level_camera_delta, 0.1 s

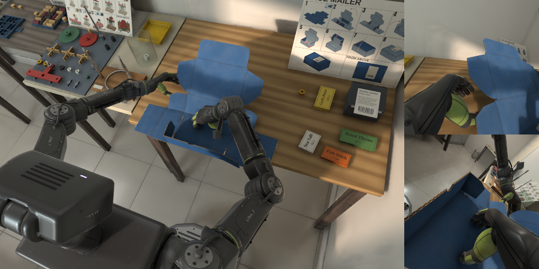R -110 970 561, 2 100 5, -93 0 36, 77, tips 15 1 125, 21 93 125, 4 92 125, -12 93 122, -28 94 107. L -228 946 755, 79 58 -20, -38 21 -90, 50, tips 15 -14 124, 21 -79 125, 4 -79 125, -12 -80 122, -28 -82 109. Base. Camera 1866, -12 87 48, 99 14 0

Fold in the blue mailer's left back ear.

R502510498498501497501t500500499i501501500m499500501r500500500l500501500 L494487478482500504501t501500500i500500500m500500501r500499500l500500500 B500500500
